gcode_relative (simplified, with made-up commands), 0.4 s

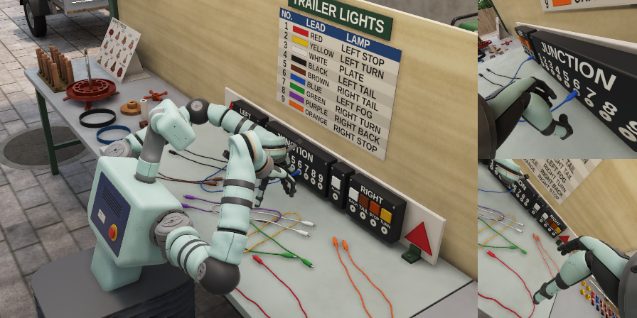R 309 -385 1142, 0 0 -100, 100 0 0, 81, tips 13 -10 103, 18 89 104, 3 90 105. L 680 10 904, 48 -23 -85, -22 -96 14, 23, tips 14 -15 90, 14 -64 92, 5 -37 63. Base. Camera -392 -1303 1918, 47 73 -50, 84 -54 0

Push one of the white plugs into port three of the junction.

T1 G91 G1 X0.2 Y-0.4 Z-0.2
T2 G91 G1 X-46.8 Y-67.1 Z3.3 A2.6 B0.0 C-16.8 S22.4
